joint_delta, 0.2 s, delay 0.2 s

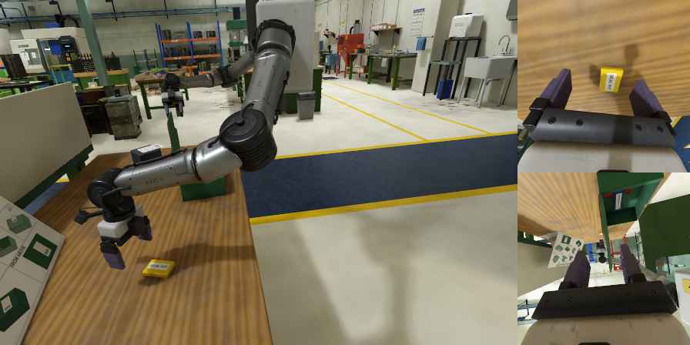R joints 53 47 -62 98 108 -71 -65, 492 -157 1064, -18 71 -68, -97 -24 1, 50. L joints 13 61 -26 81 64 -76 169, 426 563 887, 0 0 -100, -26 -97 0, 94. Torso joints 473. Base. Camera 77 1099 1332, 3 -90 -43, -100 -1 -6

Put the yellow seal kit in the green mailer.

L502497504498498496522500 B500500500
